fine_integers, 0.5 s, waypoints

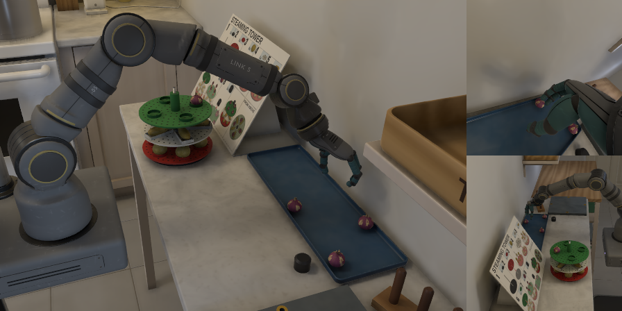R 629 -113 104, 18 12 -98, 55 -84 0, 48, tips 13 9 105, 18 69 105, 4 69 106. Base. Camera 145 -779 639, 29 80 -53, 94 -34 1
62875,-11254,10361,-29327,-8751,-3215,4752,1288,896,10500,1817,6948,10500,355,6867,10558,0,0,0

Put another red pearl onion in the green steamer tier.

66570,-18481,5425,-29467,-7971,-3816,4767,1332,896,10499,1813,6954,10497,359,6821,10553,4,-8,-4
